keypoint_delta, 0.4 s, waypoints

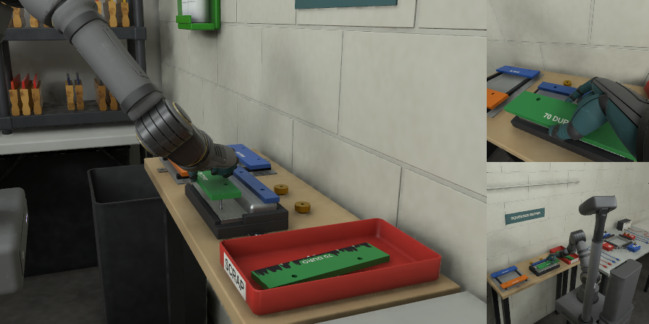R -57 268 855, -24 70 68, 94 0 33, 30, tips 13 9 104, 12 66 105, 5 38 52. Base. Camera 342, 0 27 96, 100 0 0

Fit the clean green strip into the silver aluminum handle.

R492506498514500505486500495t501517498i502483497m500500500 B500500500
